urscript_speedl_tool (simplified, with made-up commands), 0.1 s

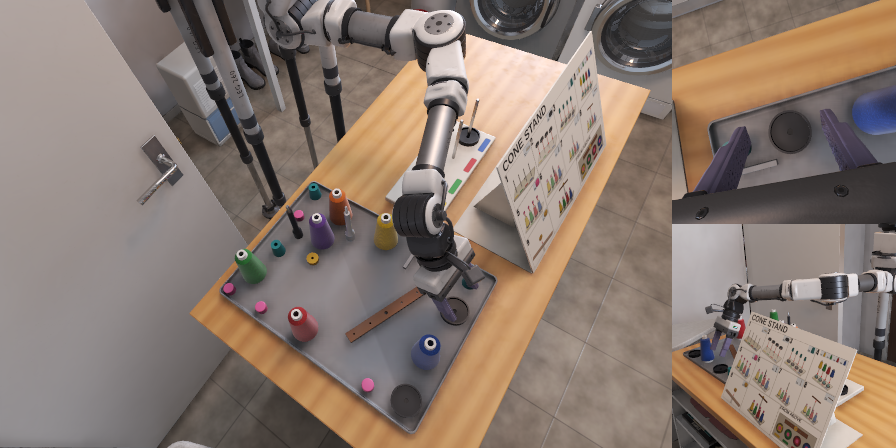R 158 730 247, 39 87 -32, -64 0 -77, 69. Base. Camera 820, -9 86 50, 99 11 0

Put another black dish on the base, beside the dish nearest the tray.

speedl(in_tool([-0.035, -0.002, 0.065, 0.00, 0.00, 0.00]), a=5)
rq_move(96)
set_base([0.000, 0.000, 0.00])
